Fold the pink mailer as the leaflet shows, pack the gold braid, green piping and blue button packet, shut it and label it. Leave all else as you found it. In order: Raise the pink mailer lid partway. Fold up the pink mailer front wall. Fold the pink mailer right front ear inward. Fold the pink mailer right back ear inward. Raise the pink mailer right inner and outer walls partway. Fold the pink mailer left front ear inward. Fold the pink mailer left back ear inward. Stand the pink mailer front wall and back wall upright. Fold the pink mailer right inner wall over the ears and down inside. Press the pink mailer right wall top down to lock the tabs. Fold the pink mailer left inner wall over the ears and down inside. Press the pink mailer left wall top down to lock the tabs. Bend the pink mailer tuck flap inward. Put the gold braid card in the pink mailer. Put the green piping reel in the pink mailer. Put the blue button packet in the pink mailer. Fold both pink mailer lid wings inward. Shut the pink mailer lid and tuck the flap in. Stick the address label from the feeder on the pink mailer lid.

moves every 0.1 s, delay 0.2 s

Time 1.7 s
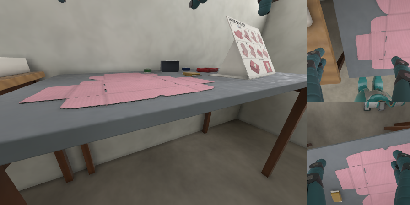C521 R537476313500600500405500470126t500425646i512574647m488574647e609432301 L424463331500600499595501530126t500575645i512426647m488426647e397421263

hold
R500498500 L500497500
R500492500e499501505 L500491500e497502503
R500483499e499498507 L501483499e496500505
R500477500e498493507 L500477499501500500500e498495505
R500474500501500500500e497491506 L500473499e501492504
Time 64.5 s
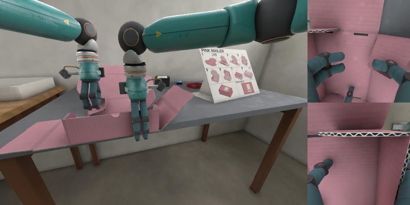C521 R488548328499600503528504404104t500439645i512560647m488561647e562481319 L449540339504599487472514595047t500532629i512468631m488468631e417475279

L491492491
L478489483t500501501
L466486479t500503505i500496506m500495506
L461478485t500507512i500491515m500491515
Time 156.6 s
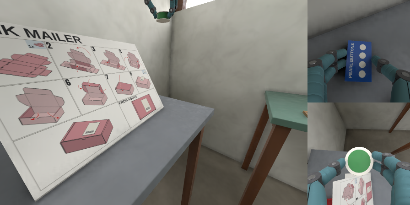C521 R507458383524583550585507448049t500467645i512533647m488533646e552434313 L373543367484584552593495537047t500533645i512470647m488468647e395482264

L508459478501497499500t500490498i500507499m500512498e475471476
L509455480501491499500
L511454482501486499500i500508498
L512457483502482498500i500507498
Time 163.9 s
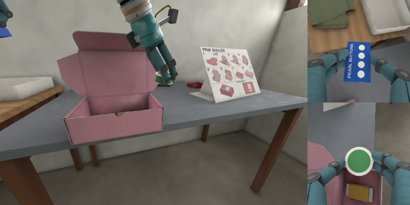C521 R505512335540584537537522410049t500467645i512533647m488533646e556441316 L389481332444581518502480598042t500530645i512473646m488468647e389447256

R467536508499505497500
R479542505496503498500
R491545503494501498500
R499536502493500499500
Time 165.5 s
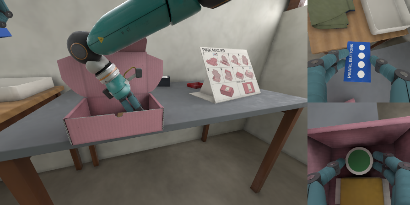C521 R489543338550583525529510405056t500463645i512536647m488536647e528466314 L389481332444581518502480598042t500530645i512473646m488468647e388447256

Ri500503500m500503500
hold
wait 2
R499496500501500501500
R499491499502500501500
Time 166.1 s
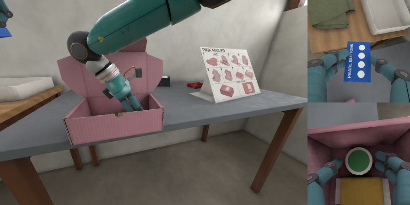C521 R489543338550583525529510405064t500459645i512540647m488540647e528466314 L389481332444581518502480598042t500530645i512473646m488468647e388447256

R499477499505500501500
R500465499508501502500
R500457499509501503500
R502457498507498503500t500504500i500496500m500496500
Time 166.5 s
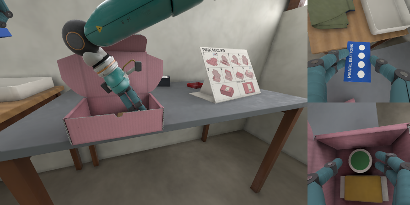C521 R488534338548582530529518406065t500459645i512540647m488540647e530460314 L389481332444581518502480598042t500530645i512473646m488468647e389447256

R509467496500489506500t500512500i500488500m500488500
R517479493492480509500t500512500i500488500m500488500
R521485491488475511500t500512500i500488500m500488500
R521486491488474511500t500505500i500496500m500496500
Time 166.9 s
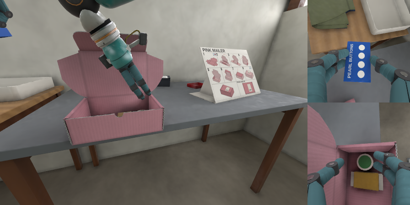C521 R492520336534586537541522411048t500467645i512532647m488532647e544448317 L389481332444581518502480598042t500530645i512473646m488468647e389447256

R521486491488474510500t500504499i500497499m500497499
R520486492488474509500t500503500i500497500m500497500e557493494 L503501499
R519486495489473507500t500505500i500495500m500495500e550494491 L520506495501497500500e506491503
R518485499490472504500 L538511490501495500500e512482506
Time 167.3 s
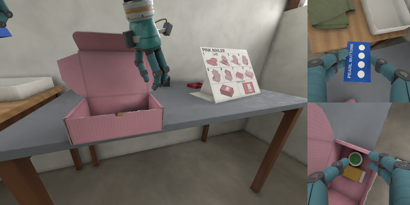C521 R499514332510595531566517427036t500473645i512526646m488527646e563445317 L389481332444581518502480598042t500530645i512473646m488468647e388447256

R517484502492471501500t500501500i500499500m500499500 L546514486501493500500e517479509
R516488503494470499500t500505499i500496499m500496499e515499495 L545522484501492499500e519483511
R513486506496470497500t500502500i500499500m500498500e511499496 L542522483501492499500e520483510
R513487507497470496500t500505499i500496499m500495499 L539526481500492498500e519489511
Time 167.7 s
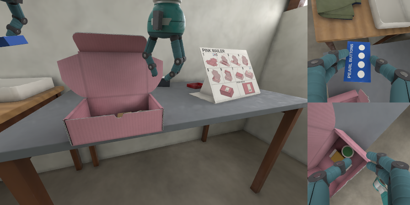C521 R506509332495598519590513459029t500477645i512523646m488523647e582444314 L405487328442580515494478597042t500530645i512473646m488468647e393442259

R513485508498469496500t500499500i500501500m500501500 L539526482501493498500e520494513
R512486508498469495500t500498501i500500501m500501501 L539528484501493499500e521501516
R512487509498470494500i500501501 L539530488500494499500e526503519
R510485510499470495500 L540529494500495499500e531504521
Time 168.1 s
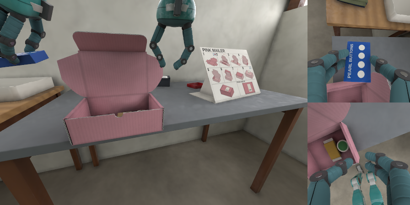C521 R512502335493599512600506502023t500480645i512521646m488520646e588442312 L422497320442581510483476596042t500530645i512473646m488468647e401436264

R509487510499469496500 L540530500500496499500e534509522
R508489512499469497500 L540531506500496499500
R504489515500469499500 L539529513500497499500
R500489518501470501500 L538528517500497499500
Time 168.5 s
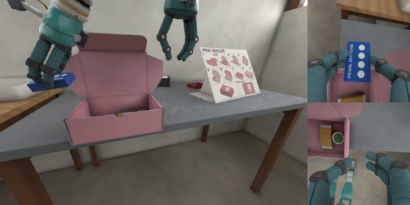C521 R516496339496600508589500546027t500478646i512521647m488522647e589442311 L439511319441581506476476594042t500530645i512473646m488468647e414438273

R496490521501470503500 L534531519499498499500
R494491524501469504500 L528534519498498499500
R492492525501469505500 L517541513495499498500
R491494525502470505500 L506545506493500498500
